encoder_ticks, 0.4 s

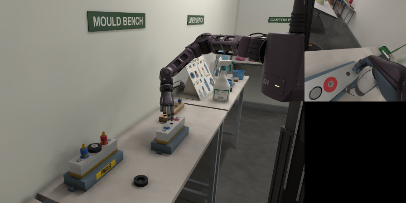R joints 98 71 -130 94 136 -46 -88, 409 -299 121, 0 0 -100, 17 99 0, 40, tips 13 13 104, 20 66 105, 5 66 105, -8 33 56, -18 33 50. Torso joints 754. Base. Camera 703 755 559, -19 -93 -32, -98 19 0
3163,2860,563,3117,3594,1526,1046,40,13,13,104,20,66,105,5,66,105,-8,33,56,-18,33,50,754,0,0,2048

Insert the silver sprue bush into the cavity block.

3201,2951,531,3189,3499,1642,1251,40,13,13,105,20,66,105,5,66,105,-8,33,56,-18,33,49,754,0,0,2048
